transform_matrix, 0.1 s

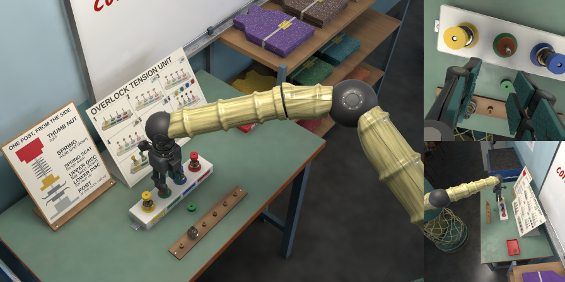R 831 157 144, 0 0 -100, 22 -98 -1, 42. Camera 32 509 1291, 56 -36 -75, -55 -84 -1
matrix: 0.976 0.218 -0.005 0.831 0.218 -0.976 0.005 0.157 -0.003 -0.006 -1.000 0.144; gripper: 0.042

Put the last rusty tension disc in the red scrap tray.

matrix: 0.973 0.232 0.004 0.862 0.232 -0.973 0.003 0.157 0.005 -0.002 -1.000 0.133
